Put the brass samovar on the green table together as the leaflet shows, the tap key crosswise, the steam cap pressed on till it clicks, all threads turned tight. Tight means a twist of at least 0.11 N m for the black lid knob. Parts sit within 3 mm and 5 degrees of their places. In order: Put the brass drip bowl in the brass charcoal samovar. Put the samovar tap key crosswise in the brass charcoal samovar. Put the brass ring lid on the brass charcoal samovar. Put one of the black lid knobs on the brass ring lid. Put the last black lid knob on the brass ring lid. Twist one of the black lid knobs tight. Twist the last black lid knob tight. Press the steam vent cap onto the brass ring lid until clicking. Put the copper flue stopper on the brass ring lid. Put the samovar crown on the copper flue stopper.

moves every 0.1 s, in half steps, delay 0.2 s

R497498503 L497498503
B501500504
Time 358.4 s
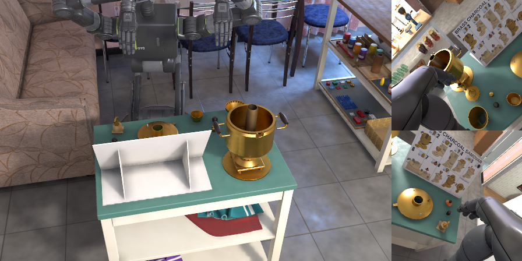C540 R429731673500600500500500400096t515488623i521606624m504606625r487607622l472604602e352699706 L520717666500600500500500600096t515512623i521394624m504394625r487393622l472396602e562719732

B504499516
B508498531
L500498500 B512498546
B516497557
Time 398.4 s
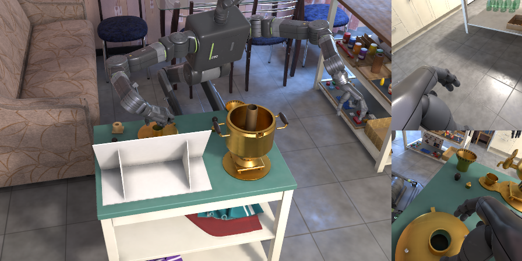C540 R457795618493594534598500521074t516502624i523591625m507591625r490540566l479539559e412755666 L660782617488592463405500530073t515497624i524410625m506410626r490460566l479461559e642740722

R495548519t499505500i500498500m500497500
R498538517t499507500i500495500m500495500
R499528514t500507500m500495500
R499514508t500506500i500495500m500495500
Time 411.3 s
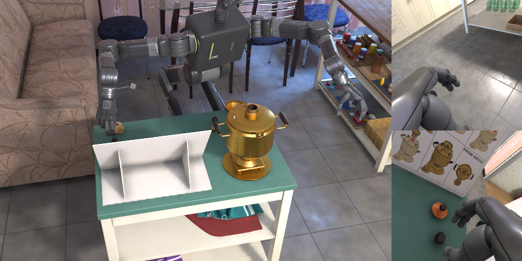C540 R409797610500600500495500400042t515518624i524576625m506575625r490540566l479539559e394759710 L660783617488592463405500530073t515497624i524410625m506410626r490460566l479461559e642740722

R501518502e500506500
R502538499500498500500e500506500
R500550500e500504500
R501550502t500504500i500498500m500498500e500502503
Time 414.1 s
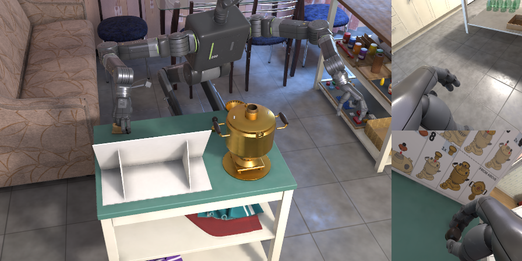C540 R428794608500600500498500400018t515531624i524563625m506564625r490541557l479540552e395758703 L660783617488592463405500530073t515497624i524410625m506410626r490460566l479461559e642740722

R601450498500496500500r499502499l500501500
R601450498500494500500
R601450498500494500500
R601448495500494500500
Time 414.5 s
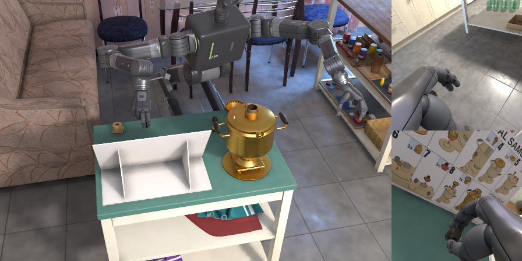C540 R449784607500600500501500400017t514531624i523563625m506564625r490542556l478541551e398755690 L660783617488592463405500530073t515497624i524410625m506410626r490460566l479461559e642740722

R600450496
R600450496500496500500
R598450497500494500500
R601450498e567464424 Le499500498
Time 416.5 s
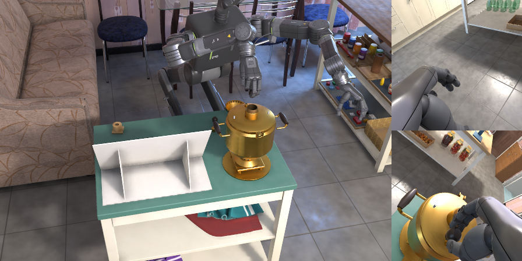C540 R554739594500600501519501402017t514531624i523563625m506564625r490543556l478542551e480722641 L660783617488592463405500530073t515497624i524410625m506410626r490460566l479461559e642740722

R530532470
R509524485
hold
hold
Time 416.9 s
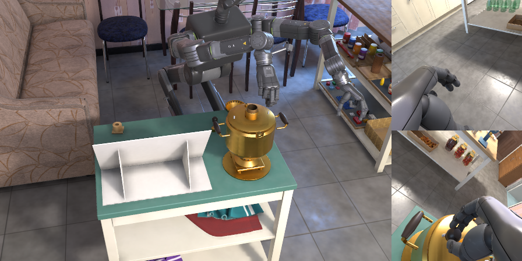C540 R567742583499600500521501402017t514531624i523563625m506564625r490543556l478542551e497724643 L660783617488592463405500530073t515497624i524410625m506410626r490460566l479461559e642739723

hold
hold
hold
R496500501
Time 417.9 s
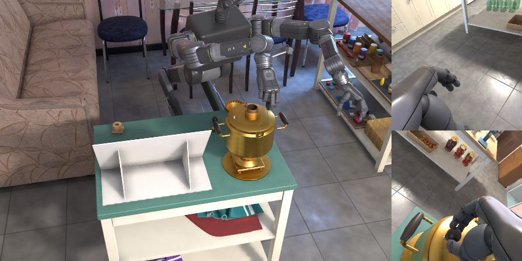C540 R567744582500600500521500402017t514531624i523563625m506564625r490543556l478542551e496725642 L660783617488592463405500530073t515497624i524410625m506410626r490460566l479461559e642739723

R498510501
R500510503
R498510501
R497510503
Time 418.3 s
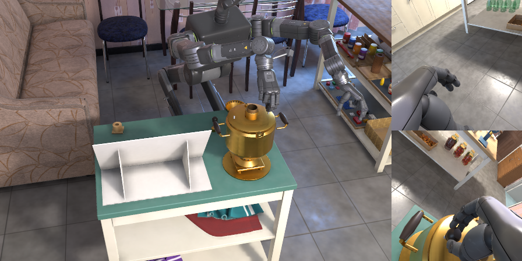C540 R567746582497600500521500402017t514531624i523563625m506564625r490543556l478542551e497725642 L660783617488592463405500530073t515497624i524410625m506410626r490460566l479461559e642739723

R497508503
R497506503
hold
hold
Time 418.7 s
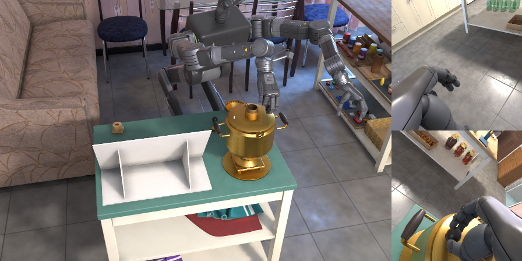C540 R567748582497600499521500402017t514531624i523563625m506564625r490543556l478542551e496727642 L660783617488592463405500530073t515497624i524410625m506410626r490460566l479461559e642739723

hold
Rt501509498i500496499m500495498
Rt500501500i500500501m500499500
Rt500499500i500501500m500501500
Rt500499500i499502500m500502500
Rt500498500m500502500
Rt500498500i500503500m500503500
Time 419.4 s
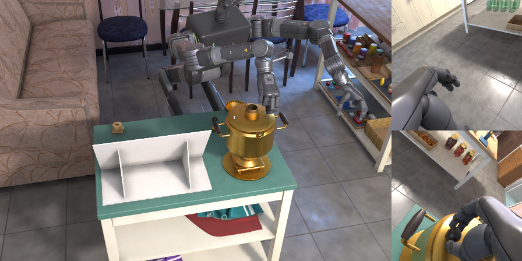C540 R567748582497600499521500402020t514529624i524564626m506565625r490543556l478542551e496727641 L660783617488592463405500530073t515497624i524410625m506410626r490460566l479461559e642739723

Rt500493500i500507500m500506500r500498504l501498502
Rt501494500l501497503
Rr500498507l500498505
Ri501501500
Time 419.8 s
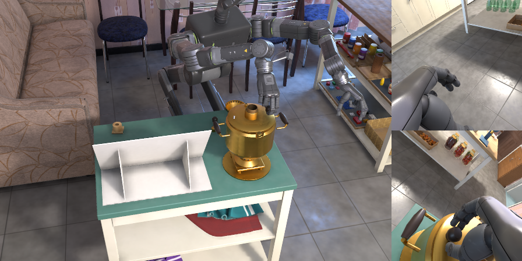C540 R567749582497600500521500402031t514524624i523570625m506570625r490542558l478540552e496727641 L660783617488592463405500530073t515497624i524410625m506410626r490460566l479461559e642739723

R495482504r500500504l501500503
R491456508r500500502l501500502
R476444527500492500500t500496500i500503500m500503500r500500502e477470506
R450460553502478499500l500500502
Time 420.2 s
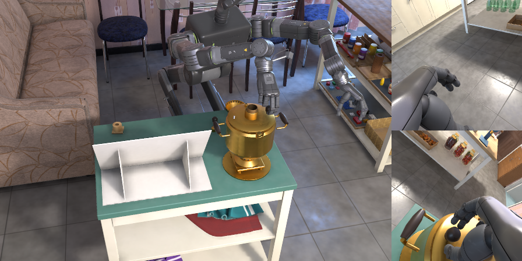C540 R566747582497600500521500402035t515522624i524572625m506572625r490541564l479539557e496727642 L660783617488592463405500530073t515497624i524410625m506410626r490460566l479461559e642739723

R429484571502468499500t500497500r500500501
R421500577502464499500
R419510581502462499500
R421516580502462499500e391530499
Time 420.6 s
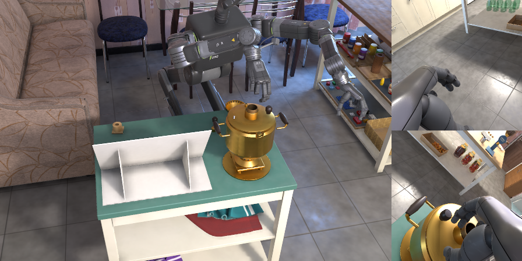C540 R556740594498600499537500407042t515518624i524575625m506575625r490541566l478539559e482724640 L660783617488592463405500530073t515497624i524410625m506410626r490460566l479461559e643739723

R419520578503460500500e393532507
R417526575503460500500
R414534565503462500500
R412542556503462500500
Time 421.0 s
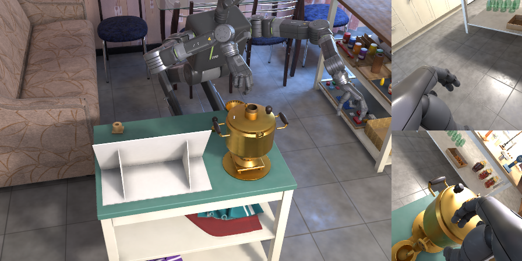C540 R540744610499600499561500421042t515518624i524575625m506575625r490541566l478539559e458730640 L660783617488592463405500530073t515497624i524410625m506410626r490460566l479461559e642739723

R411550549503462500500
R411558539503460500500
R412562531502460499500
R412566525502462499500
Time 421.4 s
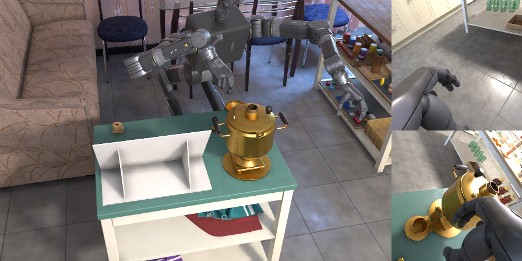C540 R522753621499600499580500440042t515518624i524575625m506575625r490541566l478539559e437740646 L660783617488592463405500530073t515497624i524410625m506410626r490460566l479461559e642739722

R412568522503462500500
R414568521503462500500
R417566521503462500500
R414568521500462500500
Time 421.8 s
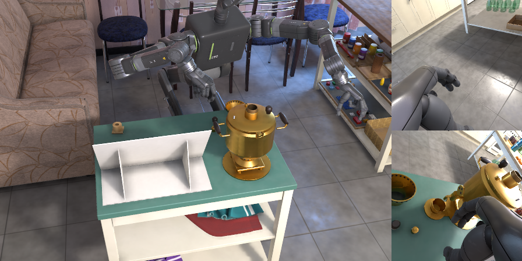C540 R504767625500600500593500464042t515518624i524575625m506575625r490541566l478539559e417750659 L660783617488592463405500530073t515497624i524410625m506410626r490460566l479461559e642739722

R418562520500466500500
R430554518500472500500
R452538514501480502500
R477516506
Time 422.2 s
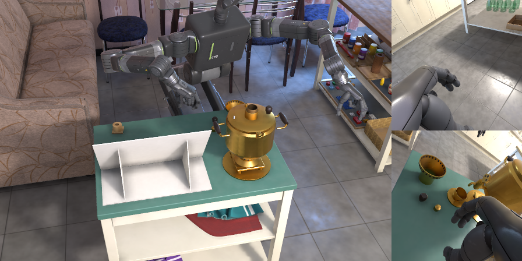C540 R486781629500600500599500488042t515518624i524575625m506575625r490541566l478539559e405752676 L660783617488592463405500530073t515497624i524410625m506410626r490460566l479461559e642739722

R494502502500496500500
hold
R500498503500500500500
hold
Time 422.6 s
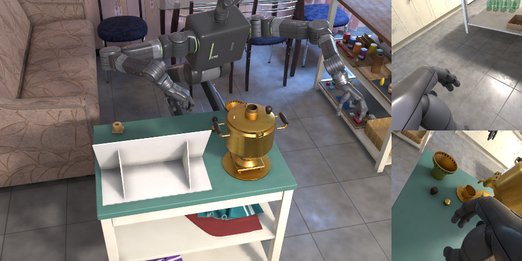C540 R482785630500600501600500495042t515518624i524575625m506575625r490541566l478539559e402752680 L660783617488592463405500530073t515497624i524410625m506410626r490460566l479461559e642739722

hold
R503496503
R504496502
R504496502
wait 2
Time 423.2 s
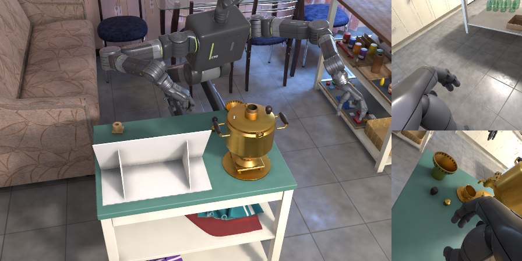C540 R482785631500600501600500495042t515518624i524575625m506575625r490541566l478539559e402752680 L660783617488592463405500530073t515497624i524410625m506410626r490460566l479461559e642739722

B501502499
B502507495
B505515488
B509524482
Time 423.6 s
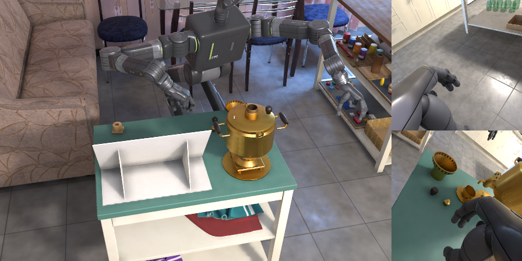C540 R482785630500600501600500495042t515518624i524575625m506575625r490541566l478539559e403752680 L660782616488592463405500530073t515497624i524410625m506410626r490460566l479461559e642739722

R505496503 B513533476
B516541470
B519548464
B521553459
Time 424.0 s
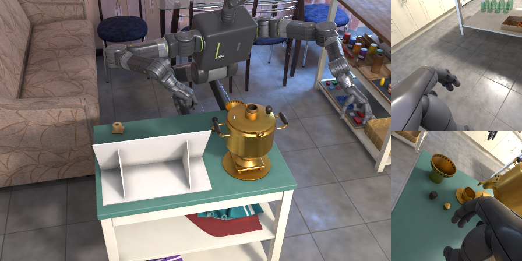C540 R486785634500600501599500489042t515518624i524575625m506575625r490541566l478539559e409752687 L663783610486592464407500536073t515497624i524410625m506410626r490460566l479461559e650740717

B522557456
B524561454
B526564452
B527566450
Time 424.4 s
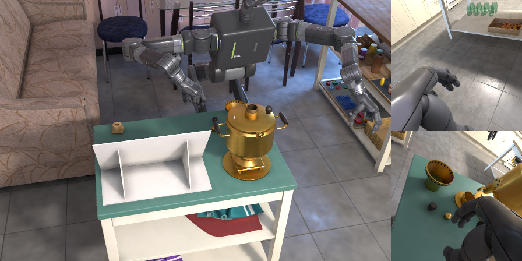C540 R496785641500600501597500477042t515518624i524575625m506575625r490541566l478539559e424752702 L668783595482592466412500547073t515497624i524410625m506410626r490460566l479461559e668740704

B527566449
B526564451
B526564452
B524561454
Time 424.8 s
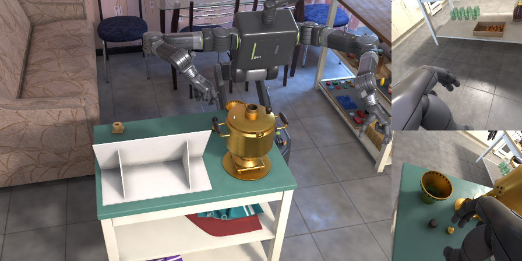C540 R508785647500600501593500463042t515518624i524575625m506575625r490541566l478539559e446752717 L672783576477592469420500559073t515497624i524410625m506410626r490460566l479461559e687740684

B521555458
B519550462
B517543468
B514536473
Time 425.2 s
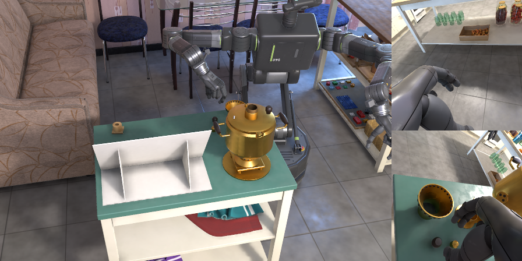C540 R519785650500600501588500452042t515518624i524575625m506575625r490541566l478539559e469752730 L673783560473592472427500569073t515497624i524410625m506410626r490460566l479461559e703740663

B511529478
B508521484
B505511491
B503505495
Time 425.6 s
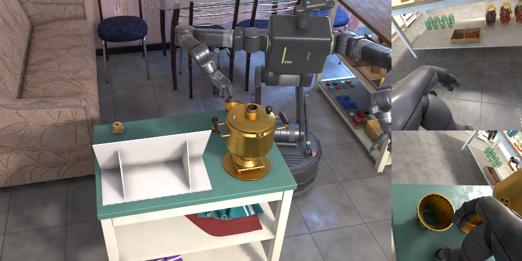C540 R527785652500600501583500445042t515518624i524575625m506575625r490541566l478539559e483752735 L673783549471592475434500575073t515497624i524410625m506410626r490460566l479461559e711739649

B507506490
B516513479
B527521465
B536528454
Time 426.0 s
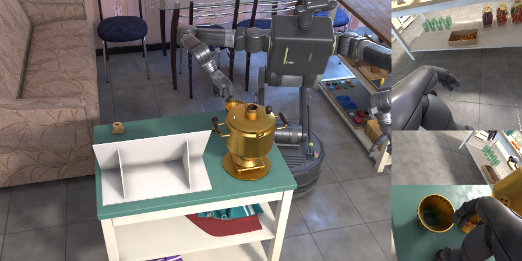C540 R527785653501600500582499443042t515518624i524575625m506575625r490541566l478539559e487752736 L671782546470592475435500576073t515497624i524410625m506410626r490460566l479461559e712739645

B543532445
B548535439
B551537435
B553539433
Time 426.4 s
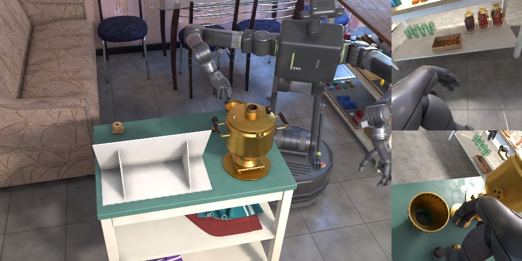C540 R526785650501600500574500433042t515518624i524575625m506575625r490541566l478539559e496752738 L655783526467592479446500584073t515497624i524410625m506410626r490460566l479461559e708740619

B552538434
B548535439
B543531445
B535526455
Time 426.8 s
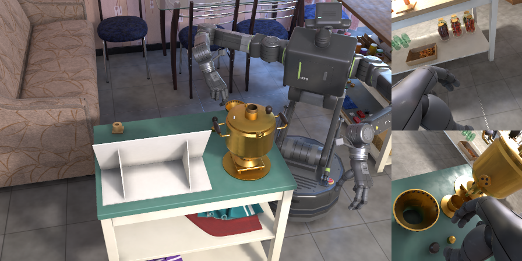C540 R522785647501600500558500418042t515518624i524575625m506575625r490541566l478539559e510752740 L621783498464592487465499594073t515497624i524410625m506410626r490460566l479461559e695740582

B527521465
B517514478
B507506491
hold
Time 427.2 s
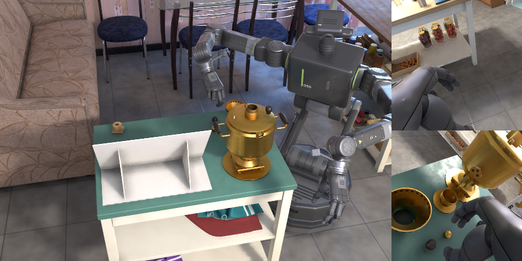C540 R520785646501600500548500412042t515518624i524575625m506575625r490541566l478539559e521752740 L600783487462592491476500597073t515497624i524410625m506410626r490460566l479461559e682739557

hold
hold
hold
hold
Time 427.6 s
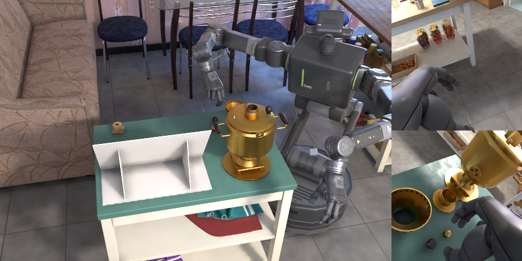C540 R520785646501600500546500411042t515518624i524575625m506575625r490541566l478539559e522752740 L598782486462592491478500597073t515497624i524410625m506410626r490460566l479461559e680739554

hold
hold
R503510503500492500500
R502524506500482500500
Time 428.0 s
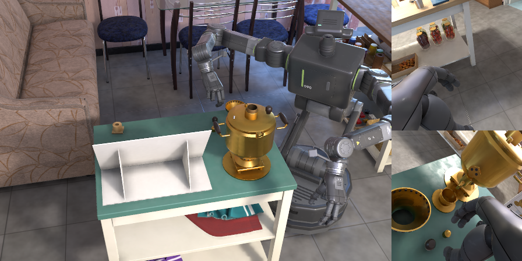C540 R519785646501600500547500411042t515518624i524575625m506575625r490541566l478539559e522752739 L598783485462592492478500597073t515497624i524410625m506410626r490460566l479461559e680740554

R502536506500474500500
R503540507498472501500
R502540506500474503500
R503536503500480503500
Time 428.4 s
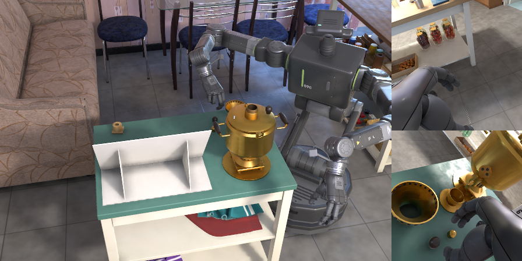C540 R519791647501600500558500419042t515518624i524575625m506575625r490541566l478539559e522752739 L598783485462592492478500597073t515497624i524410625m506410626r490460566l479461559e680739554

R503520500500490500500 L503498500
hold
hold
hold
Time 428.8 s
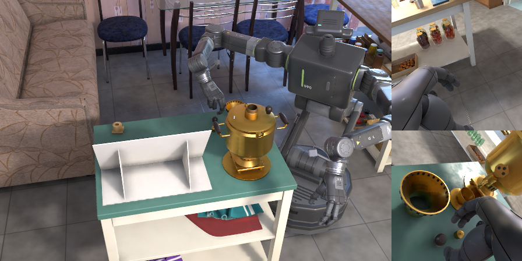C540 R519797647500600500567500426042t515518624i524575625m506575625r490541566l478539559e521753737 L598783485462592492478500597073t515497624i524410625m506410626r490460566l479461559e680739554

R501516502
R501538502
R501550502500498500500
R501548502t500504500i500498500m500497500
R501540502t500506500i500495500m500495500
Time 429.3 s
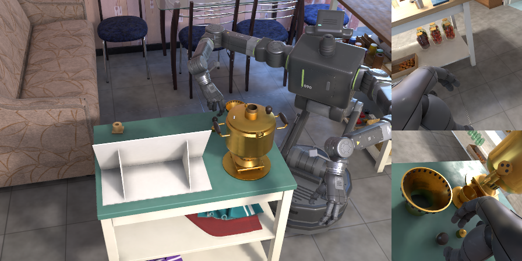C540 R519801647500600500567500426042t515518624i524575625m506575625r490541566l478539559e521753737 L598783485462592492478500597073t515497624i524410625m506410626r490460566l479461559e680740554

R503530500m500495500
R503514500t500505500i500495500m500495500
Rt500504500i500495500m500495500
Rt500504500i500495500m500495500
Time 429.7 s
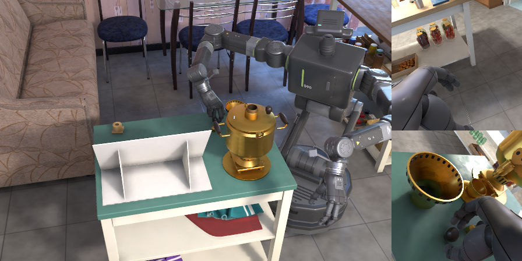C540 R519810647500600500568500426032t515523624i524571625m506571625r490541566l478539559e520753737 L598783485462592492478500597073t515497624i524410625m506410626r490460566l479461559e680740554

Rt500504500i500495500m500495500
Rt500504500i500495500m500495500
Rt500499500i500495500m500499500
Rt500504499i499499500m500498499
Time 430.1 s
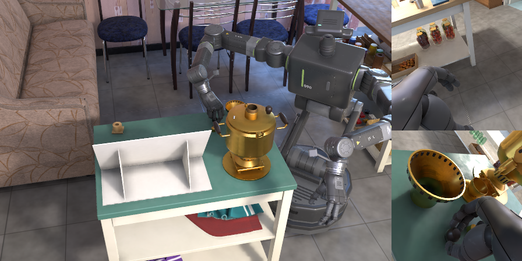C540 R519811647500600500568500426022t515528625i524565625m506565626r490541566l478539559e520753737 L598783485462592492478500597073t515497624i524410625m506410626r490460566l479461559e680739554

Rt501513496i499496498m500495497r500500498l500501499
Rt502520494i499494497m500492496r500500497l501500497
Ri499492498m500492497l501501497
Ri499492498r500500497
